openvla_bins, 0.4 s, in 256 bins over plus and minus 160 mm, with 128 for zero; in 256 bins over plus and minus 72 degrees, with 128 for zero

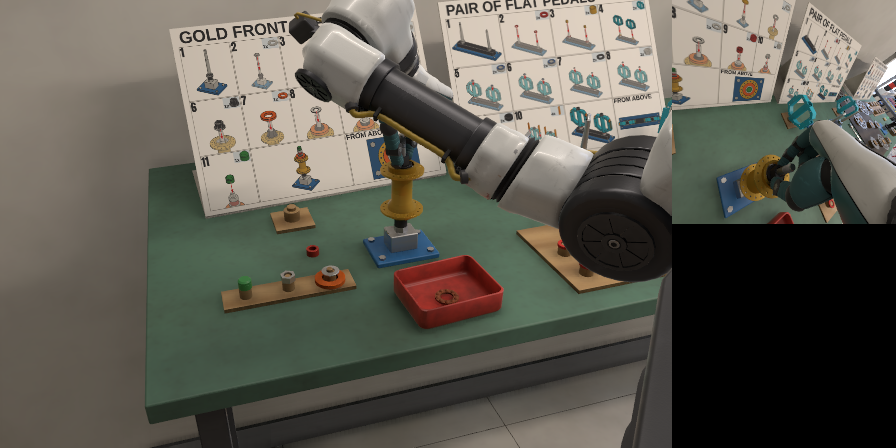R 87 -91 790, 4 87 50, 56 -43 71, 5, tips 15 33 124, 16 60 124, 7 45 62, -10 43 56, -22 42 51. Base. Camera 458, -4 -87 -50

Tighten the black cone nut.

128 128 129 126 85 104 32 127 117 130 127 138 130 128 128 128 128 128 128 128 128 128 128 128 128
